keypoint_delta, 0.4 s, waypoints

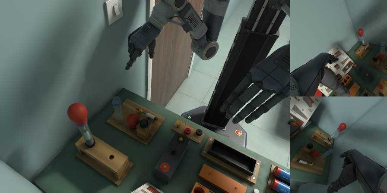R -15 472 574, -17 98 4, -73 -10 -67, 72, tips 15 -12 123, 15 106 124, 6 43 74, -10 40 66, -21 39 60. L 222 342 287, -16 99 3, 80 11 60, 96, tips 15 12 123, 21 -106 124, 4 -106 125, -13 -107 122, -28 -104 102. Base. Camera 1524, 1 76 65, 100 -1 0

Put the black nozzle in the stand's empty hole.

R486504442439487533497497499t500500500i500500500m500500500r500500500l500500500 L501499501499501499499501499 B500500500
